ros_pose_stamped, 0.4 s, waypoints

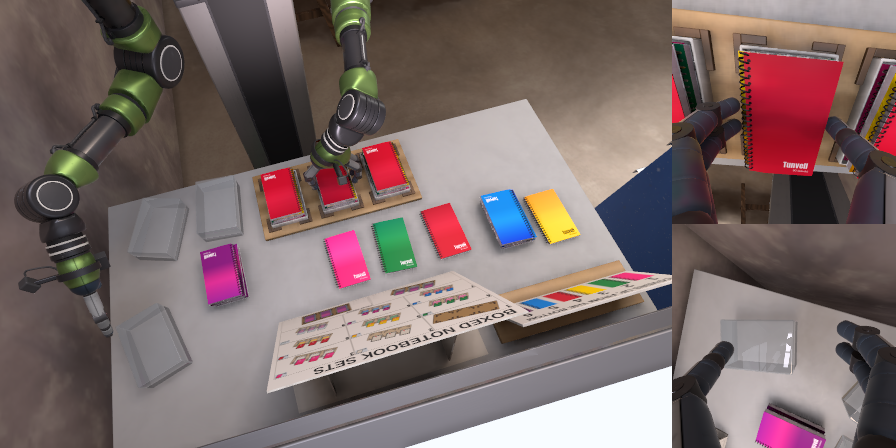R 468 -421 160, 31 -29 -91, -91 -37 -19, 102, tips 0 -60 146, 12 59 147, -12 59 146. L 276 108 58, 0 1 -100, -1 -100 -1, 83, tips 0 50 145, 12 -50 147, -12 -50 147. Base. Camera 755 26 881, -40 6 -91, 27 96 -6
right_pose: {position: {x: 0.4676, y: -0.4208, z: 0.1604}, orientation: {x: 0.801, y: -0.559, z: 0.213, w: 0.032}}
right_gripper: {position: 0.1018}
right_thumb: {thumb_x: 0.0000, thumb_y: -0.0598, thumb_z: 0.1455}
right_index: {index_x: 0.0115, index_y: 0.0587, index_z: 0.1467}
right_middle: {middle_x: -0.0115, middle_y: 0.0595, middle_z: 0.1464}
left_pose: {position: {x: 0.2761, y: 0.1079, z: 0.0585}, orientation: {x: -1.000, y: 0.007, z: 0.000, w: 0.004}}
left_gripper: {position: 0.0827}
left_thumb: {thumb_x: 0.0000, thumb_y: 0.0496, thumb_z: 0.1455}
left_index: {index_x: 0.0115, index_y: -0.0502, index_z: 0.1466}
left_middle: {middle_x: -0.0115, middle_y: -0.0501, middle_z: 0.1468}
base: {forward: 0.0000, left: 0.0000, turn_left: 0.000}

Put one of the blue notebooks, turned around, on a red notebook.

right_pose: {position: {x: 0.4678, y: -0.4209, z: 0.1602}, orientation: {x: 0.801, y: -0.559, z: 0.213, w: 0.032}}
right_gripper: {position: 0.1022}
right_thumb: {thumb_x: 0.0000, thumb_y: -0.0600, thumb_z: 0.1455}
right_index: {index_x: 0.0115, index_y: 0.0591, index_z: 0.1467}
right_middle: {middle_x: -0.0115, middle_y: 0.0599, middle_z: 0.1465}
left_pose: {position: {x: 0.2760, y: 0.1081, z: 0.0588}, orientation: {x: -1.000, y: 0.005, z: -0.001, w: -0.001}}
left_gripper: {position: 0.0930}
left_thumb: {thumb_x: 0.0000, thumb_y: 0.0556, thumb_z: 0.1455}
left_index: {index_x: 0.0115, index_y: -0.0552, index_z: 0.1466}
left_middle: {middle_x: -0.0115, middle_y: -0.0551, middle_z: 0.1468}
base: {forward: 0.0001, left: -0.0001, turn_left: 0.000}
